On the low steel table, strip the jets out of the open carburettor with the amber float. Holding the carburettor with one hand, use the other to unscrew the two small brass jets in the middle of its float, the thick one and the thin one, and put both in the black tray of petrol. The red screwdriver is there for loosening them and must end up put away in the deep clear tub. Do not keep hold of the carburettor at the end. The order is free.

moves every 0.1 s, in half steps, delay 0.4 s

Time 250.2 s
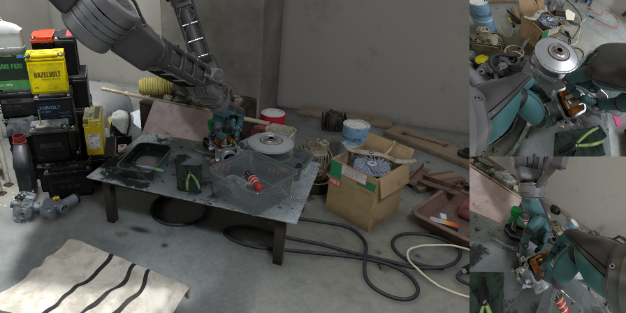C527 R496633535501600500552500585000t519537606i519553608m506545563r490543556e444533453 L492644548475566429412454489018t515478625i516432625m506456569r490459561e445525607

R495504497500488500500t501516491i503486491
R497502496t500506497i501494497
Rt500499500i500501500
R499502497t500496500i500503500
R499502497500502500500t500494500i499505500
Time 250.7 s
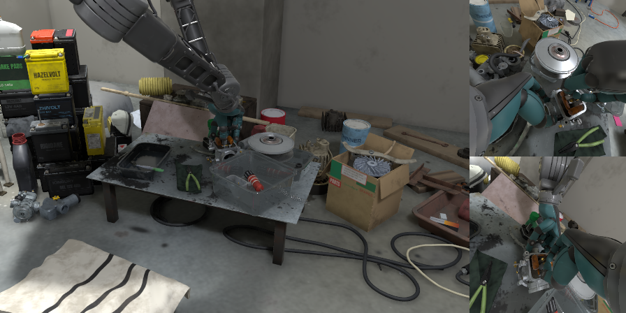C527 R496633535501600500526499597000t519538607i519553608m506545563r490543555e445532457 L492644548475566429412454489018t515477625i516432625m506456569r490459561e445525607

R499500497500514500500t500496500i499508500m500499505r500498504
R499500497498528499500t499499500m500499506r500497506
R498500499500536500500t499500500i500503500m500500507r500497507e504492482
R497500501502538501500m500500506r500499506
R496500503502540501500m500500505r500500504
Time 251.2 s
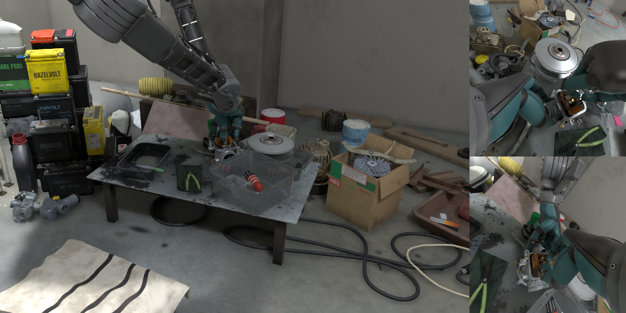C527 R496634535500600500527500596002t519533607i518557608m506545563r490543556e445532456 L492644548475566429412454489018t516477625i516432625m506456569r490459561e445525607

R497500501500544500500m500500502r500501503
R498500499500548500500m500500502
R498500499501550498500
R500502500499560497500
R497502501498576499500e437548533
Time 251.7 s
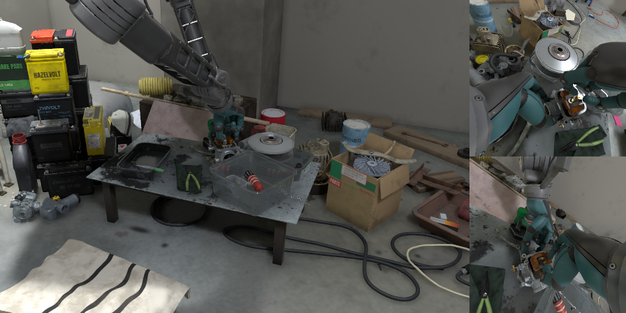C527 R496633535500600500557500582005t518533607i518561608m506544573r490540565e441535452 L492644548475566429412454489018t516477625i516432625m506456569r490459561e445525607

R497500501500586500500e448538546
R498498504501590498500
R497498501499590497500e467520575
R495498502498588499500
R496498503498566499500
